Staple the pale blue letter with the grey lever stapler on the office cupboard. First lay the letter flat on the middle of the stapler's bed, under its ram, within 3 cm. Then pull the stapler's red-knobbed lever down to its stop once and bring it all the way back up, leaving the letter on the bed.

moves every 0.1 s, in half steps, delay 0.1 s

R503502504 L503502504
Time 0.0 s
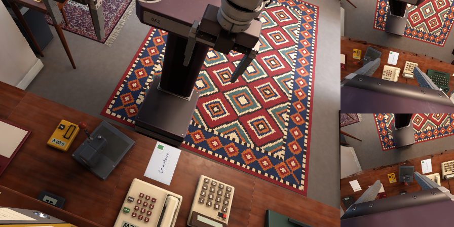C563 R452614365500600500594500467110e478556422 L536609336500600500594500467110e565557391

R503504504 L501506504
R502514502e500514498 L501514504e500514498
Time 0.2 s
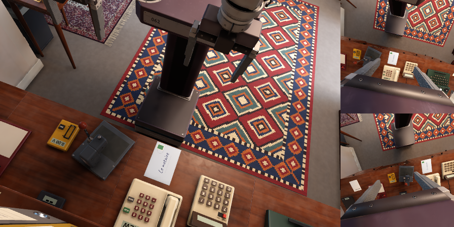C563 R452614365500600500594500467110e478556422 L536609336500600500594500467110e565557391

R500526502e500528498 L502526502e500528498
R500538502e500540498 L502538502e499540496
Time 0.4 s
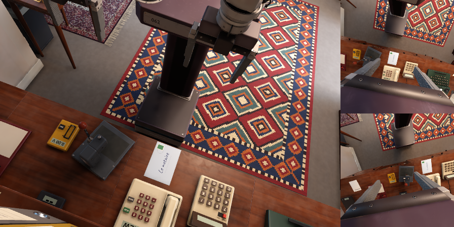C563 R452616365500600500594500467110e478559422 L536611337500600500594500467110e565559391

R500546502e500542500 L502548502e500542500
R503554504e500542502 L501556504e500542502
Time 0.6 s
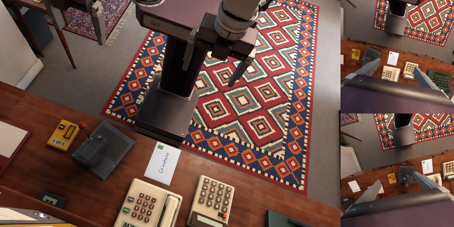C563 R452621365500600500594500467110e478563422 L536616336500600500594500467110e565564391

R503552504e500542502 L501554504e500542502
R503548504e500542500 L501546504e500542500
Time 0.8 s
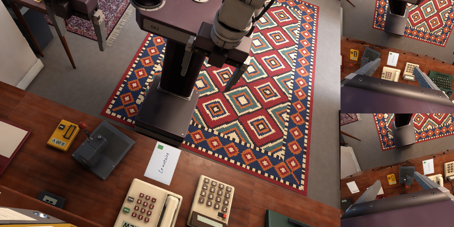C563 R452626365500600500594500467110e478567423 L536622336500600500594500467110e565568392

R503542504e500542498 L503540504e500542498
R502542502e500542498 L503542504e500542498
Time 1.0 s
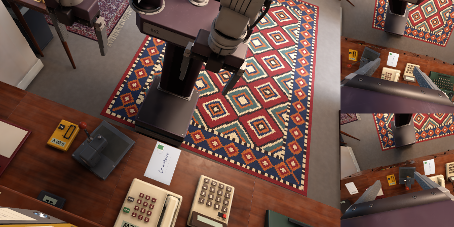C563 R452631365500600500594500467110e478571423 L536626337500600500594500467110e565572392

R500540502e500542498 L502542502e500544498
R500542502e500542498 L502544502e500544498
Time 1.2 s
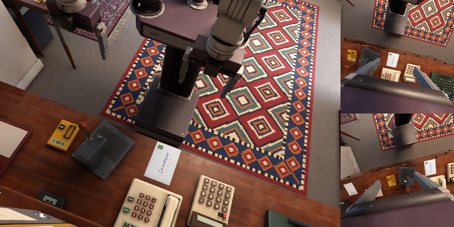C563 R452635365500600500594500467110e478576422 L536630336500600500594500467110e565576392

R501542504e500542500 L501542504e500544498
R503544504e500544500 L501542504e500544498
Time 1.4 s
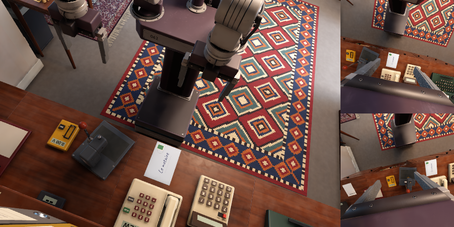C563 R452639365500600500594500467110e478580423 L536635336500600500594500467110e565581392

R503544504e500544498 L501542504e500544498
R502546502e500544498 L502546502e500544498
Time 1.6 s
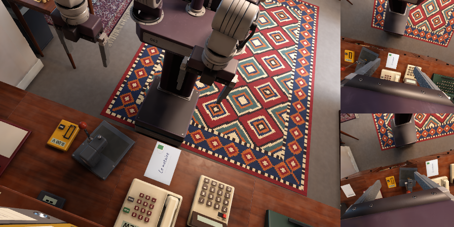C563 R452644365500600500594500467110e478585423 L536639337500600500594500467110e565585392

R500544502e500544498 L502546502e500544498
R500544502e500544500 L502546502e500544498
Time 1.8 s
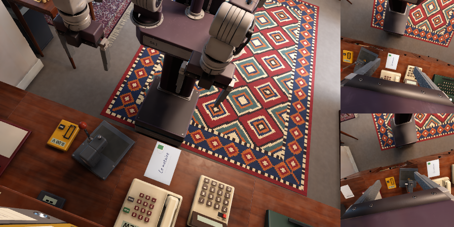C563 R452648365500600500594500467110e478589422 L536644336500600500594500467110e565590392

R501542504e500544500 L501544504e500544498
R503542504e500544500 L501542504e500544498
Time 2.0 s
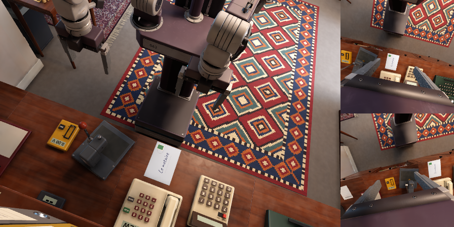C563 R452653365500600500594500467110e478594423 L536648336500600500594500467110e565594392

R503538504e500544498 L503536504e499544496
R502528502e499540496 L502528502e497542495
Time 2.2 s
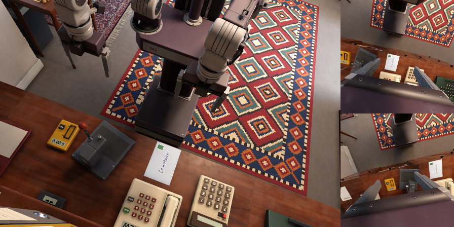C563 R452657365500600500594500467110e478598423 L536652337500600500594500467110e565599392

R500516502e499526496 L502516502e497526496
R500506502
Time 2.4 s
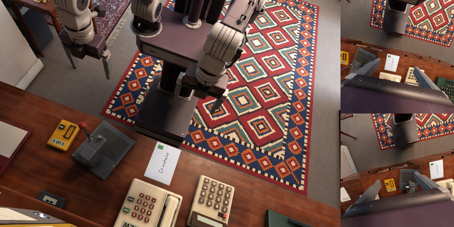C563 R452658365500600500594500467110e478601422 L536654336500600500594500467110e565602391

hold
hold
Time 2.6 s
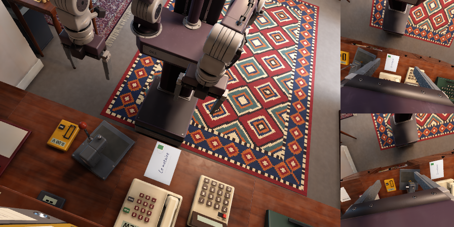C563 R452658365500600500594500467110e478601422 L536653336500600500594500467110e565602391

L501504504
hold
R508506498498500498496
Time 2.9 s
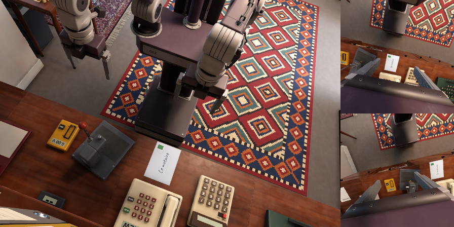C563 R452658365500600500594500467110e478601422 L536654337500600500594500467110e565602391

R522514487495504495500
R541526473492508489492
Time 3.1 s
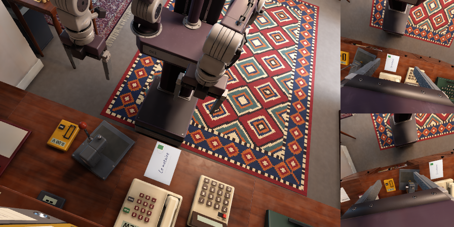C563 R454659364502600499594498466106e479601422 L536654337500600500594500467110e565602391

R563542457489514484500
R578550443484516481492
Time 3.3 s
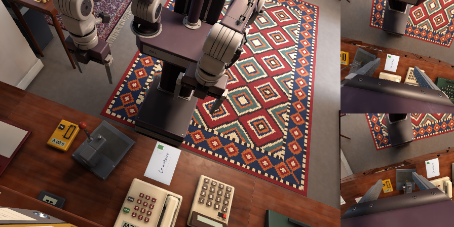C563 R460663359507600495592492462098e479601422 L536654337500600500594500467110e565602391

R587554437483518479500
R587554437481518477492
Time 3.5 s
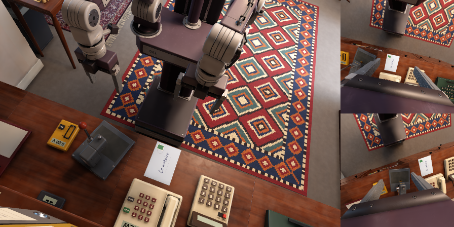C563 R468669353513598489589483457090e481601420 L536654336500600500594500467110e565602391

R587554437481518475500
R585552438481518475492
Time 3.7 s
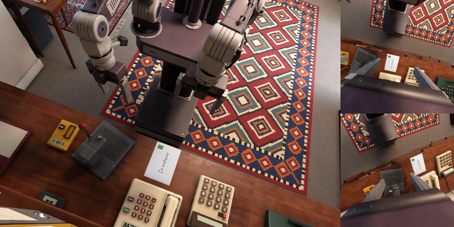C563 R477674346521596482584473453082e482602419 L536654336500600500594500467110e565602391

R585552438481518475500
R585552436481520477492
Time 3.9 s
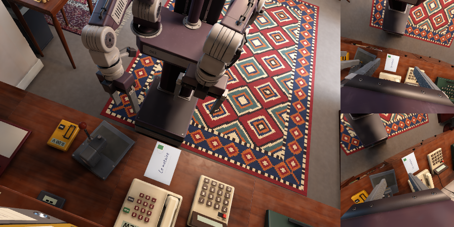C563 R486679340527593475578463450074e483603417 L536654337500600500594500467110e565602391

R585552436481520477500
R585550436481518477493
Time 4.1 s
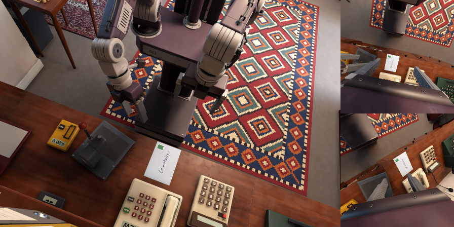C563 R495685333532589467571455447066e485605414 L536654337500600500594500467110e565602391

R585550436479518476500
R583552436479518476492
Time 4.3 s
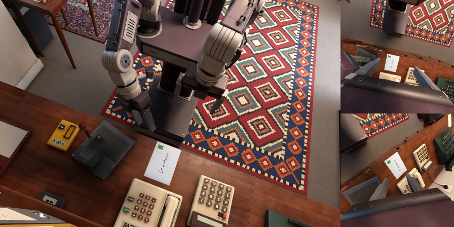C563 R504690326537584460564445446059e487607411 L536654336500600500594500467110e565602391

R575556440481518477500
R568560441483518479494
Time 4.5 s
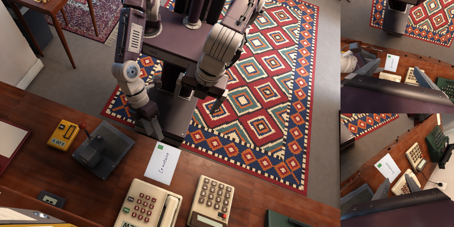C563 R512696319541578452556437445051e489611406 L536654337500600500594500467110e565602391

R557566441484516481500
R540572447484514483496
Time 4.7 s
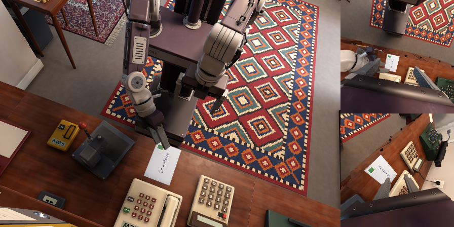C563 R518702313543573446548431445045e491616401 L536654336500600500594500467110e565602391

R519580455487512486500
R501578463490508490500
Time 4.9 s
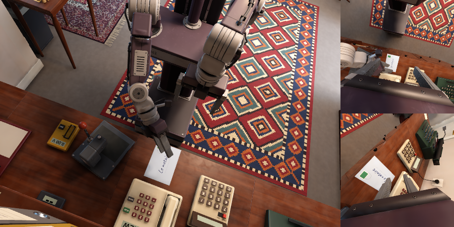C563 R521710308544568442542427446041e492623396 L536654336500600500594500467110e565602391

R494564473493506493500
R492544483493504495500
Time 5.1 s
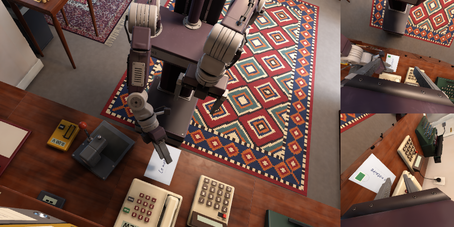C563 R521717305545566440539425447041e491629392 L536654336500600500594500467110e565602392

R496522493
hold
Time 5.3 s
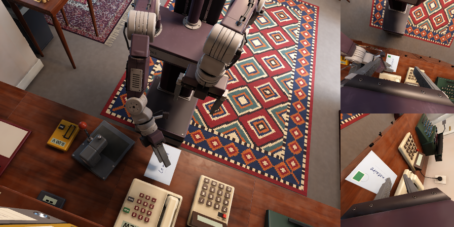C563 R520720304545564438538423448041e491632390 L536654336500600500594500467110e565602392

hold
hold
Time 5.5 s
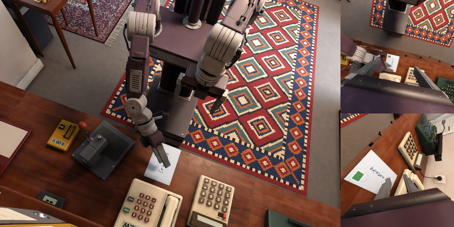C563 R520720304545564438538423448041e491632390 L536654336500600500594500467110e565602392

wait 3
R501502504
hold
R501502504
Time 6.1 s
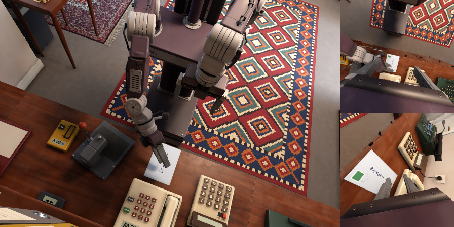C563 R520720304545564438538423448041e491632390 L536654336500600500594500467110e565602392

hold
hold
R498516502
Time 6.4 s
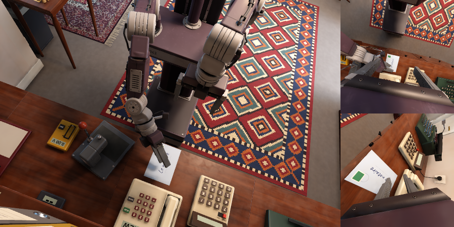C563 R520720304545564438538423448041e491632390 L536654336500600500594500467110e565602391

R498532502
R498544502
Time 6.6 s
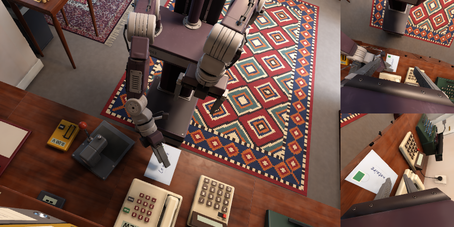C563 R520723304545564438538423448041e491634389 L536654337500600500594500467110e565602392

R499548504
R499540504500502500500
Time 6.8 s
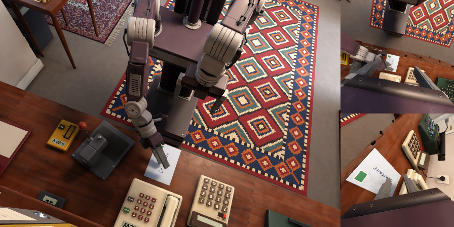C563 R520728304545564438538423448041e491637388 L536654336500600500594500467110e565602392

R499528504
R495516517
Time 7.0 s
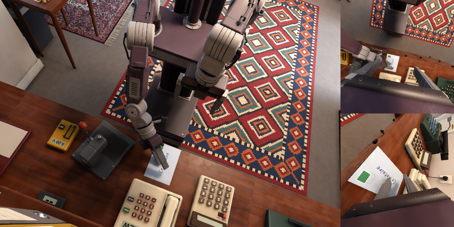C563 R520731304545564438537423448041e491639387 L536654336500600500594500467110e565602392

R490508533
R485508546
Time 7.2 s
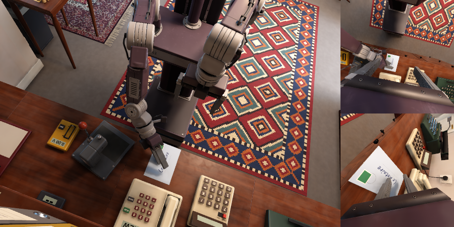C563 R519731307545564437537423448040e490638388 L536654337500600500594500467110e565602392

R484508552
R485508554
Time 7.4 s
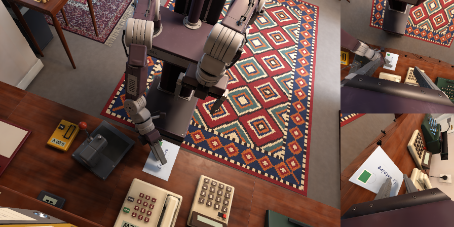C563 R517731311545563437537423449040e489635389 L536654337500600500594500467110e565602391

R485508554
R484508552
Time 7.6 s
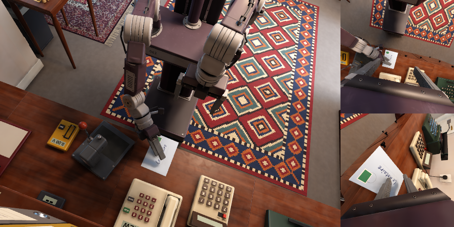C563 R516731316544563437537423448040e488633390 L536654337500600500594500467110e565602391

R486504550502498500500
R489488545496492493500
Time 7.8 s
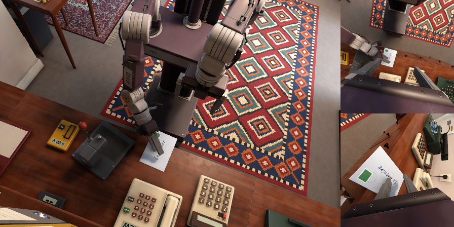C563 R514731321545564437537423448040e486631391 L536654337500600500594500467110e565602391

R490472543489486484500
R483476555481482479500
